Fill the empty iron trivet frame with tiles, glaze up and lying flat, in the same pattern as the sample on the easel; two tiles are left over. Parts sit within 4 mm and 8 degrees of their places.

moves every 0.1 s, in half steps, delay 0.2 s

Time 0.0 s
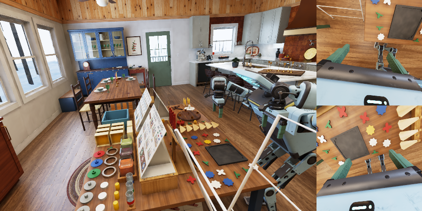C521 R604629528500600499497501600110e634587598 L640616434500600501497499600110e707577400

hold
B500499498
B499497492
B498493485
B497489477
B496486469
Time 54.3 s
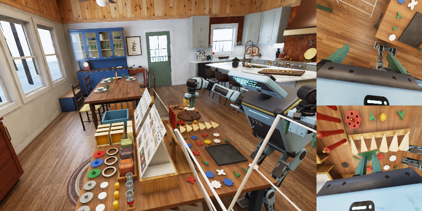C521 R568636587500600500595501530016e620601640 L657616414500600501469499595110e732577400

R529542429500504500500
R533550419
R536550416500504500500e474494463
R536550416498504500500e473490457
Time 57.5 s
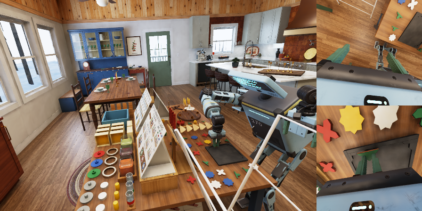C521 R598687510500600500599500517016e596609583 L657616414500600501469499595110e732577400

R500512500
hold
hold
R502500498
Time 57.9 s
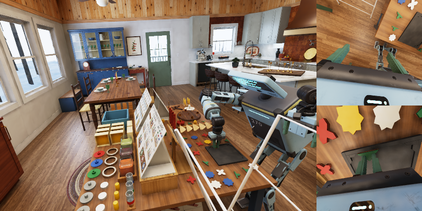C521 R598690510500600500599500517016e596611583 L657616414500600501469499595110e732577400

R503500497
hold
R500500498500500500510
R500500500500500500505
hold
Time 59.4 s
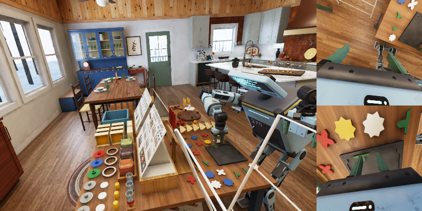C521 R607683516500600500599500515038e597605589 L657616414500600501469499595110e731577400

R563498557500504498500
R546500541
R527500525e506490512
R514500511e504490501
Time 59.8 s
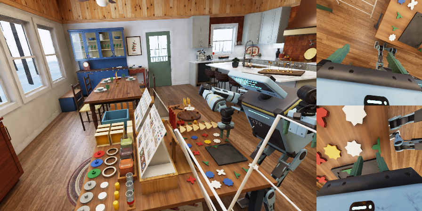C521 R623682531500600500599500512038e599603600 L657616414500600501469499595110e732577400

Re500498500
R502500500500502500500
R500500500
hold
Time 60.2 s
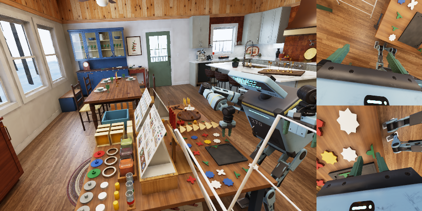C521 R627682534500600500599500512038e600601602 L657616414500600501469499595110e732577400

hold
R500522498
R501544496
R501540496500502500500
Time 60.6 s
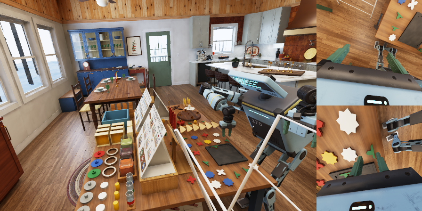C521 R627682534500600500599500511038e600601602 L657616414500600501469499595110e732577400

R501526496
R500516498
R502514500
R500510500
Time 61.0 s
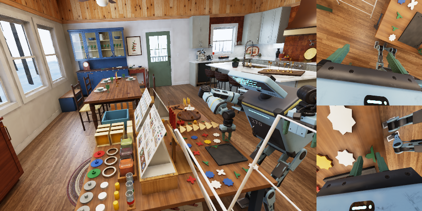C521 R627690533500600500600500510038e598606599 L657616414500600501469499595110e732577400

hold
R500500500
R500498500500500500488
hold
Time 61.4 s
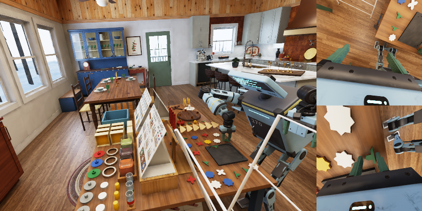C521 R627692533500600500600500510038e598608599 L657616414500600501469499595110e732577400

R500500500
hold
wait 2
R500480500
R499462494
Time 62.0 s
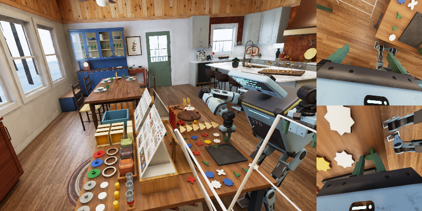C521 R627691533500600500600500510029e598608599 L657616414500600501469499595110e732577400

R500454465500498500500e507464471
R499456432500496500500
R501472408502494500500
R500490400500492500500
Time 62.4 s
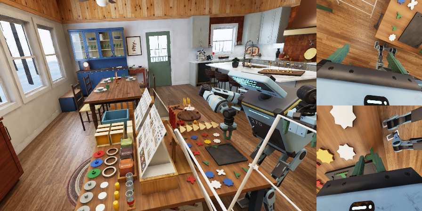C521 R627684528500600500599500511029e599603597 L657616414500600501469499595110e731577400

R500504410500492500500
R500510428e504510429
R499518459498498500500e503508460
R500524484498498500500
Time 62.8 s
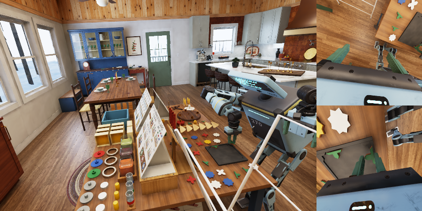C521 R627682508500600501599500516029e598603577 L657616414500600501469499595110e731577400

R500516498
hold
R500500500
hold
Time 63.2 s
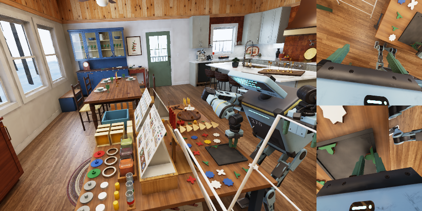C521 R627685505500600500599500517029e599605571 L657616414500600501469499595110e731577400

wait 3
R498500498
R497502495
R497506495
R498510498
R500514500
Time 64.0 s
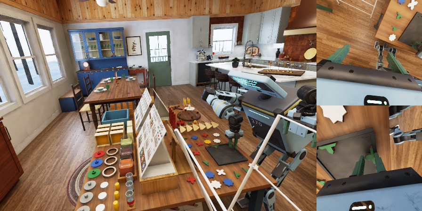C521 R627685504500600500599500517029e599605571 L657616414500600501469499595110e732577400

R502516500
R500512500
hold
hold
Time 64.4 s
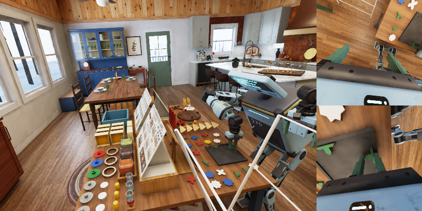C521 R627688504500600500599500517029e598606570 L657616414500600501469499595110e732577400

R500500502500500500505
hold
R500500500
hold
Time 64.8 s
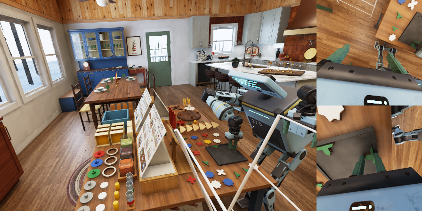C521 R627689504500600500599500517029e598607570 L657616414500600501469499595110e732577400

hold
hold
R495484503500498500500
R486468509500494500505
R456470523500484500500
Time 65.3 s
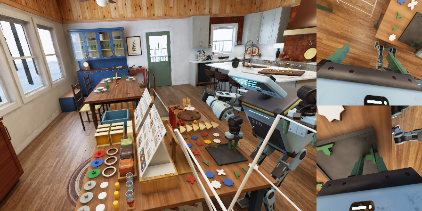C521 R627688504500600500599500517034e598607570 L657616414500600501469499595110e732577400

R427482539500476500500
R411492549500472500500
R406498552500468500500
R404500552500466500500e499512566
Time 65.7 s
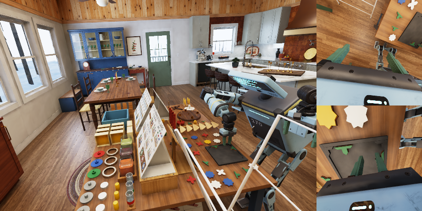C521 R615683510500600500595500530036e597605580 L657616414500600501469499595110e732577400

R404500552500468500500e503508560
R404500552502468500500
R404502552502468500500
R404500550500468500500
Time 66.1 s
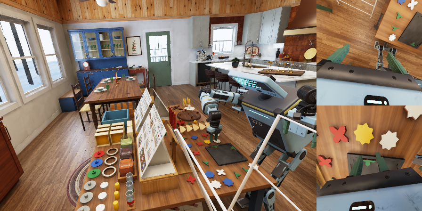C521 R594683522500600500585500552039e597608595 L657616414500600501469499595110e732577400

R404500552500468502500
R404500552500466502500
R404500552500466500500
R404500550500468500500e501508506
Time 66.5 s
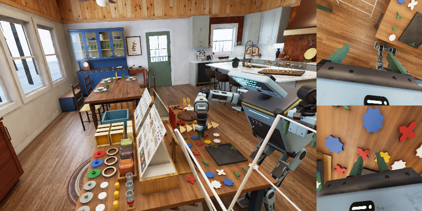C521 R573683533500600500570500571039e598612604 L657616414500600501469499595110e732577400

R407502548500470502500
R418502543502472502500
R434506536502476500500
R456510523500484500500
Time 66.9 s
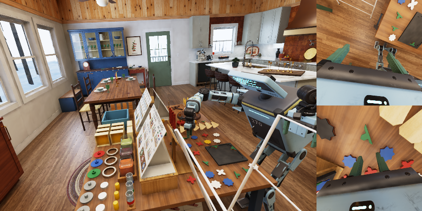C521 R553683544500600500552500586039e598614606 L657616414500600501469499595110e732577400

R475512513500492502500
R491510504
R498504502
R500500500
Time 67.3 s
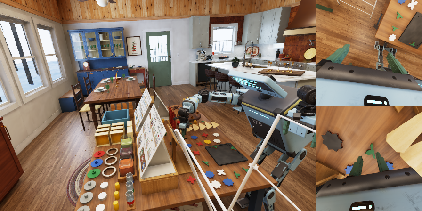C521 R544685549500600500543500590039e597618604 L657616414500600501469499595110e732577400

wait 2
R497518503
R497534505
R497532503
R500520500
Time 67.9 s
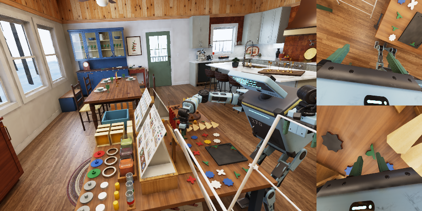C521 R544687549500600500543500590039e597618604 L657616414500600501469499595110e732577400

R500510500
hold
hold
R500500500500500500487
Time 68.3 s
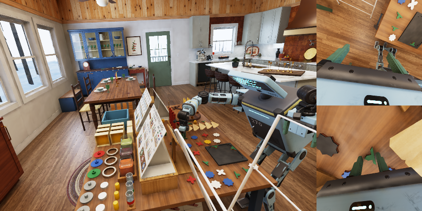C521 R544692550500600500543500590039e597621604 L657616414500600501469499595110e732577400

hold
hold
hold
hold
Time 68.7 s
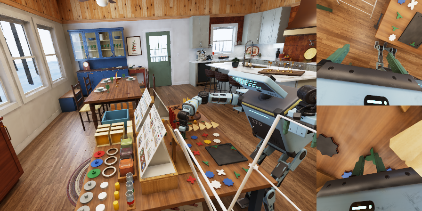C521 R544692550500600500543500590029e597621604 L657616414500600501469499595110e732577400

hold
R500480500
R507458497
R533448483500492500500
R561456469500484498500
R584472458500480498500e508470512 Le502500500
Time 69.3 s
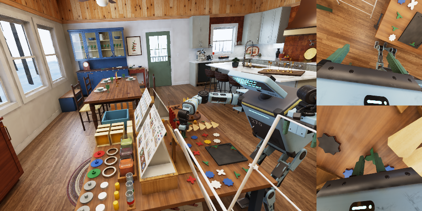C521 R544687550499600500543500590029e597619604 L657616414500600501469499595110e732577400

R595490452500476498500
R599500451500474498500
R599500451500476498500
R600500449498476500500
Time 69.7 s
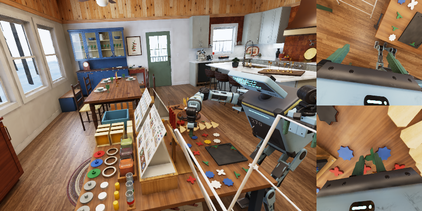C521 R561681541500600500529500596029e598613607 L657616414500600501469499595110e732577400

R600500449498474500500
R600500449500474498500e495484466
R598500449500476498500
R598500451500476498500
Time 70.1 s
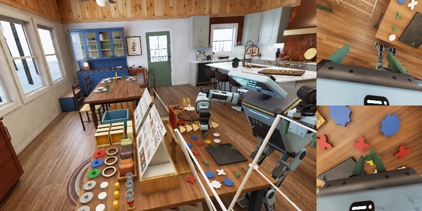C521 R583681530499600500510500599029e598612604 L657616414500600501469499595110e732577400

R597502453500476498500
R586506458498478500500
R567512466498482500500
R539520480500490498500
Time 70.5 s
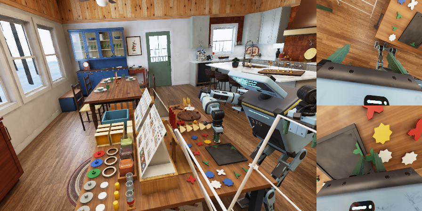C521 R604681519500600501492499600029e597609594 L657616414500600501469499595110e732577400

R516522491
R502516498
R500506500
hold
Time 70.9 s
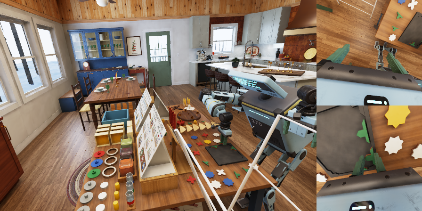C521 R614685514500600501483500599029e596611587 L657616414500600501469499595110e732577400

hold
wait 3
R497502497500498500500e500496498
R495506495e500494498
R497508495e499502494
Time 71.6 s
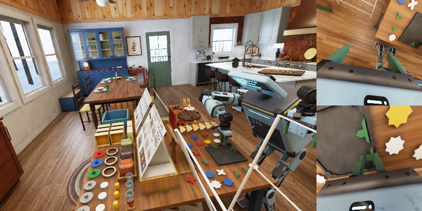C521 R614686514500600500483500599029e596612586 L657616414500600501469499595110e732577400

R498508498
R498510500
R500516502
R500508500
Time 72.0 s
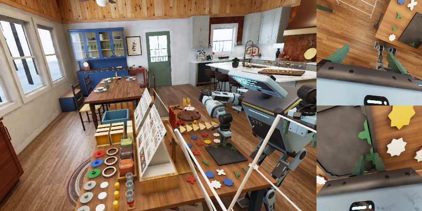C521 R613687513500600501483500598029e596611585 L657616414500600501469499595110e732576400

hold
hold
hold
R500500500500500500510
R500500500500500502505
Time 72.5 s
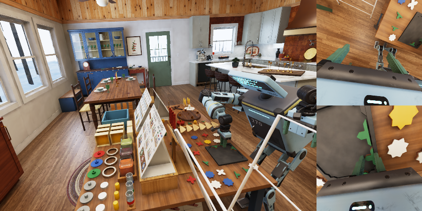C521 R613689513500600500483500598029e596613585 L657616414500600501469499595110e732577400

hold
R500500500500500500500
hold
hold
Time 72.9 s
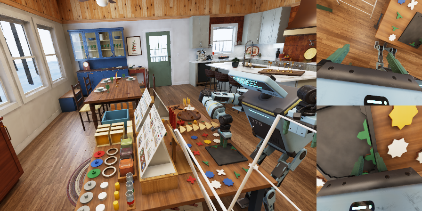C521 R613689513499600500483500598034e596613585 L657616414500600501469499595110e732577400

R497482497500504500500
R488466489500510500505
R463468465500528500500
R438482439500548500500
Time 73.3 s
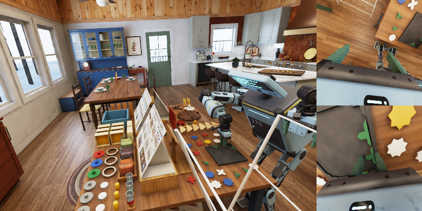C521 R613686513500600500485500599034e596612585 L657616414500600501469499595110e732577400

R425492425500560500500e505502435
R421498422500564502500e507504432
R421500422500566502500e511510427
R421500422500564502500
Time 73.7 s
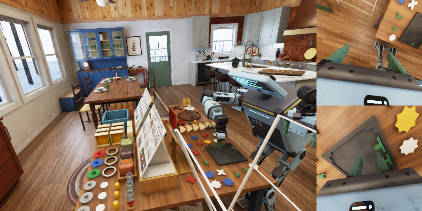C521 R599683500501600501521499598039e596611577 L657616414500600501469499595110e732577400

R424500427500560502500
R430502431500556502500
R436502438499552504500
R445504444499544504500
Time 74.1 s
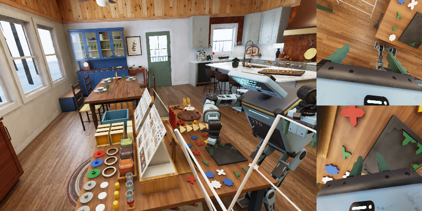C521 R583683484501600501564499577039e600615560 L657616414500600501469499595110e732577400

R456508459500534502500
R473514473500520502500
R487514487500510502500
hold
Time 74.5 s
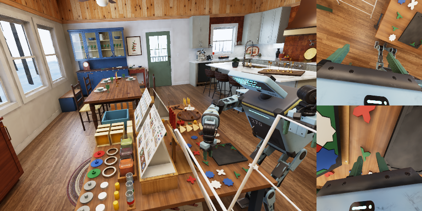C521 R572684473501600501584499555039e607621542 L657616414500600501469499595110e732577400

hold
R500500500500500502500
hold
hold
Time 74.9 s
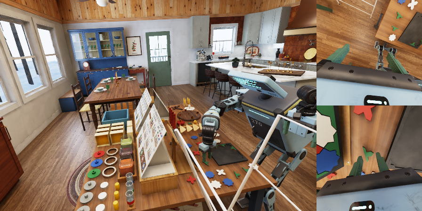C521 R571685472500600500585500552039e609623539 L657616414500600501469499595110e732577400

R498516498
R500532498500502500500
R502532498
R500518498
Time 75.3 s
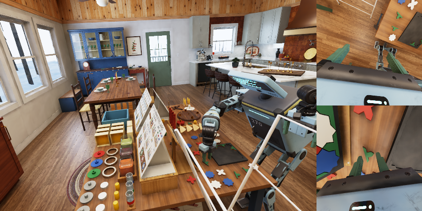C521 R571688472500600500585500552039e609624539 L657616414500600501469499595110e732577400

R500510498
hold
hold
R500498500500500500487
